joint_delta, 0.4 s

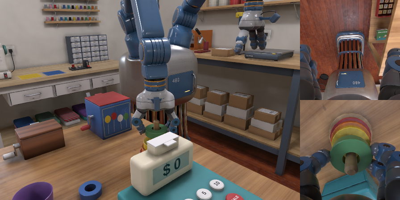R joints 21 49 -15 88 -10 34 -77, 468 -421 114, 0 0 -100, 58 82 0, 57, tips 0 -41 115, 16 39 117, -16 40 117. L joints -28 47 -5 81 -17 61 123, 516 -18 318, 0 0 -100, 0 -100 0, 115, tips 0 72 116, 15 -71 117, -15 -71 117. Torso joints 252. Camera 923 -808 398, -74 60 -32, 64 77 -3

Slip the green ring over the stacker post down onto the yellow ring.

R510527503488500483500485t500515496i492488497m509485496
